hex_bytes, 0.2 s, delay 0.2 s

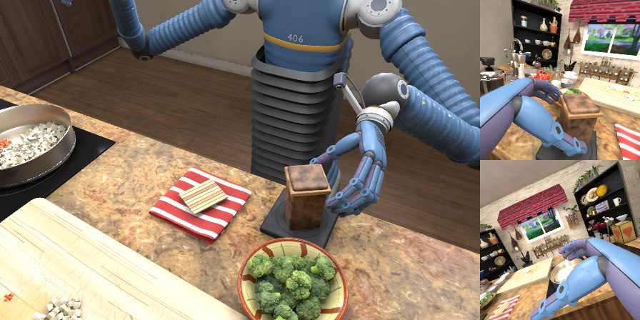R -389 281 993, 45 28 -85, -82 -24 -51, 116, tips 15 -27 139, 23 111 142, 6 111 142, -11 111 137. L 133 455 442, -75 57 -34, -25 23 94, 99, tips 15 16 141, 23 -98 142, 6 -98 142, -10 -99 138. Camera 553, -2 66 75, 100 2 0

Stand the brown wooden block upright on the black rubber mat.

8037FD8007FF80080000080080080080080080080080080080080080084D7796367FF80080026E800800800800800800800800800800800800
